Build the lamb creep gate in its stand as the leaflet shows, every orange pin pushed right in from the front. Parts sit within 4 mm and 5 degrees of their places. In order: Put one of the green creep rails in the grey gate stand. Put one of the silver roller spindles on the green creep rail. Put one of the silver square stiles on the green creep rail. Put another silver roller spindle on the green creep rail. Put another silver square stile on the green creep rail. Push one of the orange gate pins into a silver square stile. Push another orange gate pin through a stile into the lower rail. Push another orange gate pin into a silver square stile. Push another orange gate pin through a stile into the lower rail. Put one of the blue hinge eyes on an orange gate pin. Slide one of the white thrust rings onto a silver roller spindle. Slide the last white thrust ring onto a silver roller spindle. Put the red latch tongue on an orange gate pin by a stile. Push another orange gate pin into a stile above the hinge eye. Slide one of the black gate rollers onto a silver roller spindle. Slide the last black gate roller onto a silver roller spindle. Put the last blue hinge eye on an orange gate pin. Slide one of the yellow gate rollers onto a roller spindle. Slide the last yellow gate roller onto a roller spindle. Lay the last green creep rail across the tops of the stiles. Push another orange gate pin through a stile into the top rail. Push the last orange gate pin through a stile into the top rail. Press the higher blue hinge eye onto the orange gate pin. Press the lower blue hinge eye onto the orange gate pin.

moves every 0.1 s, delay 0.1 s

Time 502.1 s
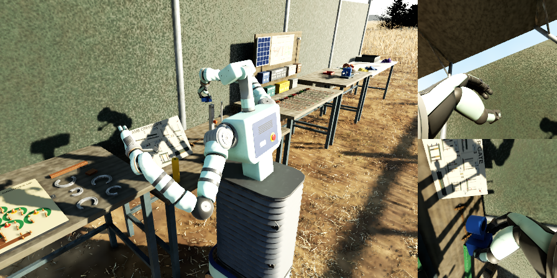C524 R496609672548582530421526556030t513516605i520559606m506559605e562577669 L406605508459522589541591497033t513483604i520438605m506438605e488662453

R512472453501509502500
R511479452502508504500
R508490460502506505500
R505500471503504506500
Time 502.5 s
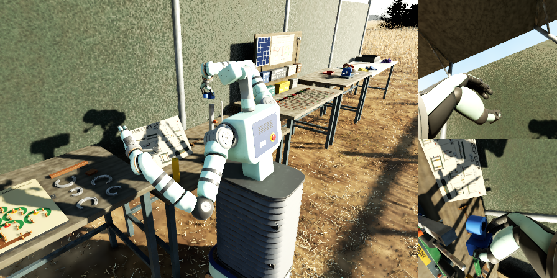C524 R499601652547584527427520565030t513516605i520559606m506559605e562562659 L406605507459522589541591497033t513483604i520438605m506438605e488662453

R503502485
hold
hold
hold
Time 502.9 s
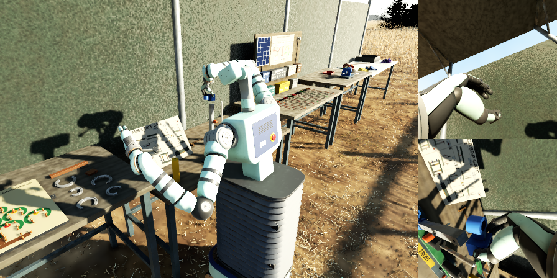C524 R499602648545585528428516567030t513516605i520559606m506559605e561561658 L406605508459522589541591497033t513483604i520438605m506438605e488661453

R501504499
R500511499499500501500
R500511501
R501508501
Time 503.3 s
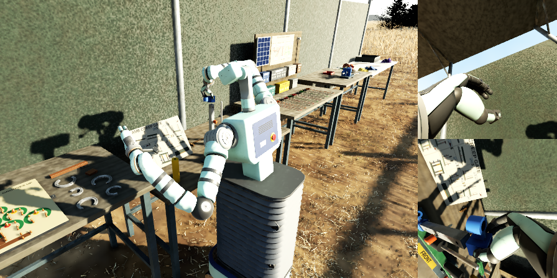C524 R499606648545585527428517567030t513516605i520559606m506559605e561562659 L406605508459522589541591497033t513483604i520438605m506438605e488662453

R502504497
R502501494
R502499493501500500500
R502499494503500500500
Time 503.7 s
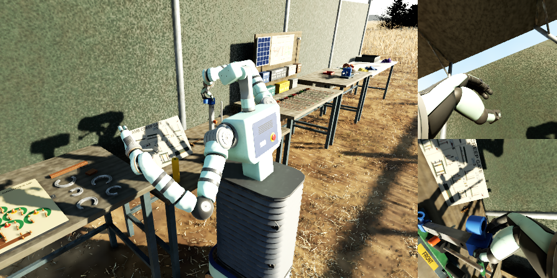C524 R499608646545585528428516567030t513516605i520559606m506559605e560562658 L406605508459522589541591497033t513483604i520438605m506438605e488662453

R502499496506500501500
R502500497509500501500e492497495
R502501497510500500500
R501501498509500500500
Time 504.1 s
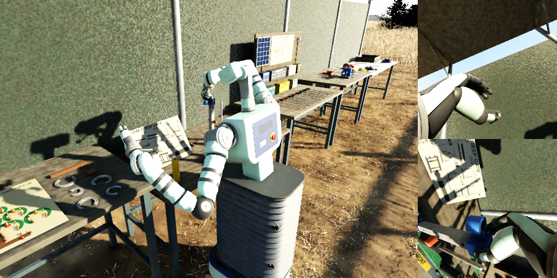C524 R499609645545581538427508568030t513516605i520559606m506559605e557560656 L406605508459522589541591497033t513483604i520438605m506438605e488661453

R501501498508500500500
R502501498508500501500
R502503500505500501500
R502505501
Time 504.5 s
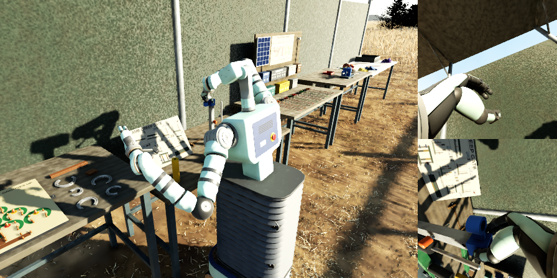C524 R499610645544576547427500569030t513516605i520559606m506559605e554558653 L406605508459522589541591497033t513483604i520438605m506438605e488661453

hold
R501500501
hold
hold
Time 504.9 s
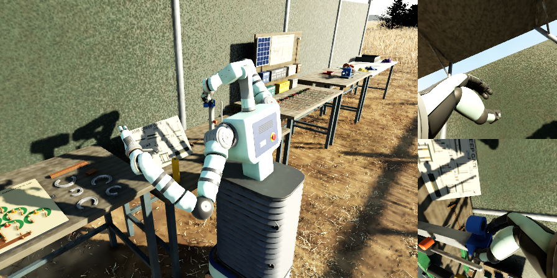C524 R499612645544576547427500569030t513516605i520559606m506559605e554558653 L406605508459522589541591497033t513483604i520438605m506438605e488661453

hold
hold
R503498500
R503498501
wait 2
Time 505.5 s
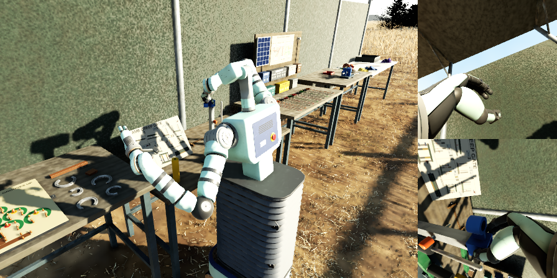C524 R499611645544576547427500569030t513516605i520559606m506559605e554558653 L406605508459522589541591497033t513483604i520438605m506438605e488661453

hold
R501505500
R502512500
R502514500
R501515500
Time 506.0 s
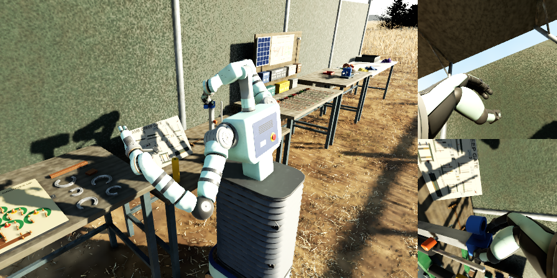C524 R499615645544576547428500569030t513516605i520559606m506559605e553560654 L406605508459522589541591497033t513483604i520438605m506438605e488661453

R501521500
R502527501e488517507
R502529500
R501527500
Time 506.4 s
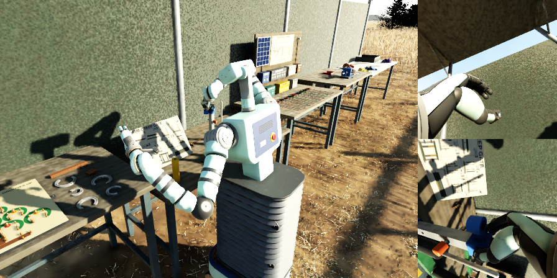C524 R499627646544576547428500569030t513516605i520559606m506559605e548566656 L406605508459522589541591497033t513483604i520438605m506438605e488662453

R502519500
R502511500
R502503500
R502500500
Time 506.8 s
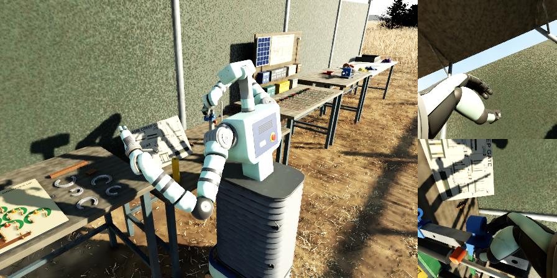C524 R499635646544576547427500569030t513516605i520559606m506559605e545569657 L406605508459522589541591497033t513483604i520438605m506438605e488661453

hold
hold
Rt501512498i499494499m499494498
Rt500504499i500498499m500498499
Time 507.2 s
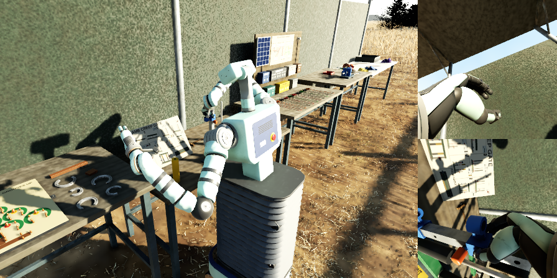C524 R499635646544576547427500569030t513516605i520559606m506559605e545569657 L406605508459522589541591497033t513483604i520438605m506438605e488661453

Rt500499500i500501500m500501500
Rt500499500i500501500
Rt500499500i500502500m500502500
Rt500498500i500502500m500503500
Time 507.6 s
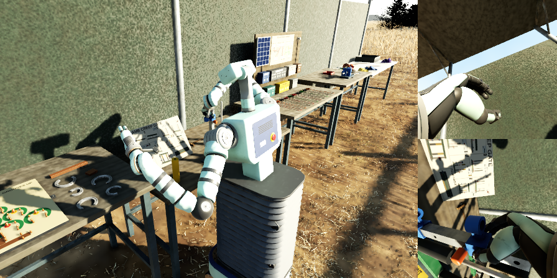C524 R499635646544576547427500569034t513514605i520561606m506561605e545569657 L406605508459522589541591497033t513483604i520438605m506438605e488661453

Rt500495500i500507500m500506500
Rt499491500i500511500m500511500
Rt499489500i500514500m500513500
hold
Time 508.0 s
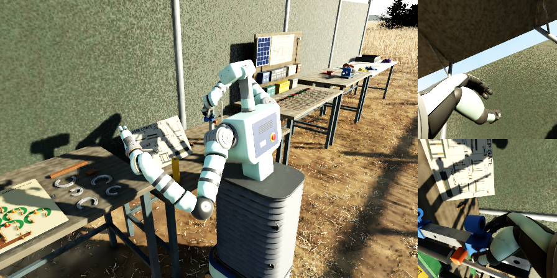C524 R499635646544576547427500569053t513506605i520572606m506571605e545569657 L406605508459522589541591497033t513483604i520438605m506438605e488661453

hold
Rt500499500
hold
R500496498
R498492496
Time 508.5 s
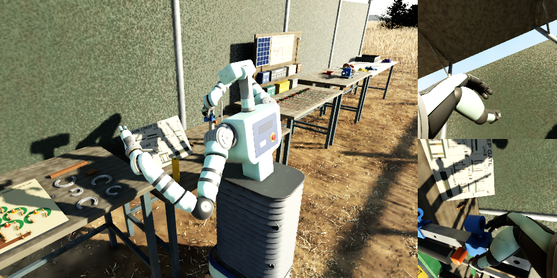C524 R499634645544576547427500569062t512502605i520577606m506576605e545569657 L406605508459522589541591497033t513483604i520438605m506438605e488661453

R493485491
R490478487
R491480488e494492489
R494485492
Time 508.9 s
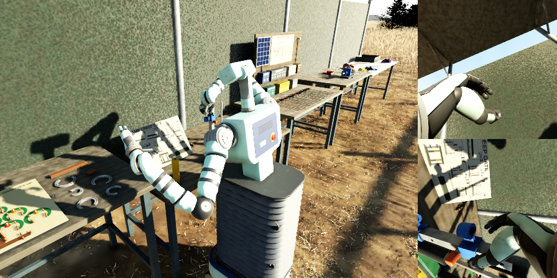C524 R495627641544576547428500569062t512502605i520577606m506576605e543564652 L406605507459522589541591497033t513483604i520438605m506438605e488661453

R498492496
hold
hold
hold
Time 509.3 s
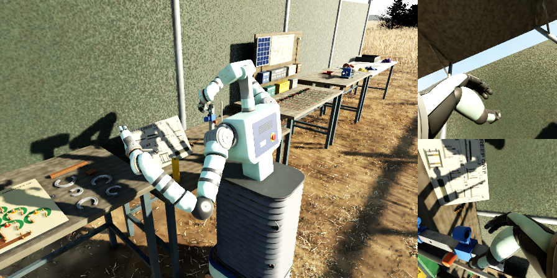C524 R494625640544576547427500569062t512502605i520577606m506576605e543564651 L406605508459522589541591497033t513483604i520438605m506438605e488661453

B500501500
B497508500
B493522499
B488535498
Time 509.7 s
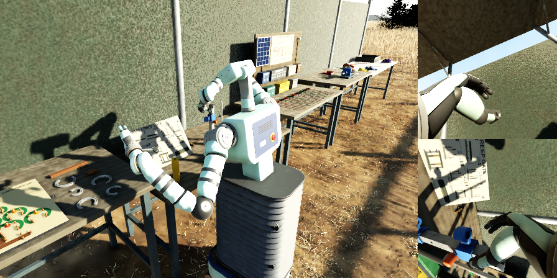C524 R493626637544577546428500569062t512502605i520577606m506576605e541563646 L406604506459522588540591496033t513483604i520438605m506438605e486662448

B485545498
B483550498
B483550498
B485543498
